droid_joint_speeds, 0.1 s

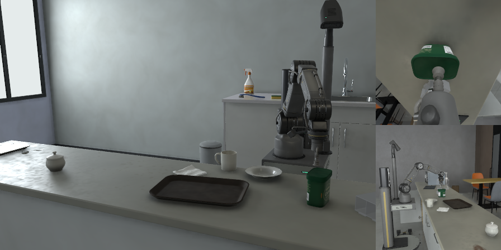R joints -25 32 -6 84 3 64 102, 561 195 134, 0 0 -100, -99 -11 0, 40. Torso joints 381. Base. Camera 1840 343 515, -87 -45 -18, -45 89 -2

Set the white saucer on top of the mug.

[0.21, -0.54, 0.02, 0.85, -0.05, -0.33, -0.61, 0.00, 0.000, 0.000, 0.000, 0.00]
